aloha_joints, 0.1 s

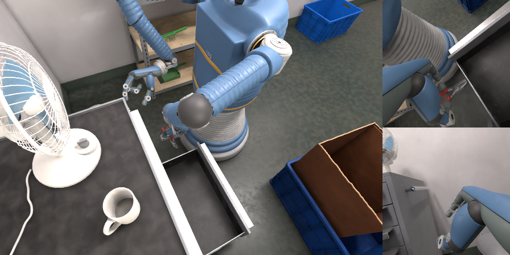R joints 107 1 23 135 -5 103 23, 567 -20 572, 56 62 -55, 83 -38 41, 46, tips 27 25 198, 27 125 200, 11 70 119, -19 64 106. L joints 99 21 35 116 84 29 89, 444 134 307, 47 -16 -87, 88 10 46, 21, tips 29 -42 176, 31 -106 178, 11 -72 102, -19 -69 90. Torso joints 73. Camera 651 764 1453, -27 -47 -84, -90 44 3
[1.725, 0.361, 0.614, 2.022, 1.474, 0.502, 1.550, 0.14, 0.029, -0.042, 0.176, 0.031, -0.106, 0.178, 0.011, -0.072, 0.102, -0.019, -0.069, 0.090, 1.863, 0.015, 0.397, 2.352, -0.085, 1.804, 0.406, 0.30, 0.027, 0.025, 0.198, 0.027, 0.125, 0.200, 0.011, 0.070, 0.119, -0.019, 0.064, 0.106, 0.073]

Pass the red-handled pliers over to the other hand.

[1.735, 0.324, 0.680, 2.057, 1.357, 0.499, 1.753, 0.04, 0.032, -0.064, 0.168, 0.035, -0.085, 0.169, 0.011, -0.072, 0.102, -0.019, -0.069, 0.090, 1.824, -0.059, 0.282, 2.365, -0.169, 1.819, 0.342, 0.30, 0.027, 0.025, 0.198, 0.027, 0.125, 0.200, 0.011, 0.070, 0.119, -0.019, 0.065, 0.106, 0.072]
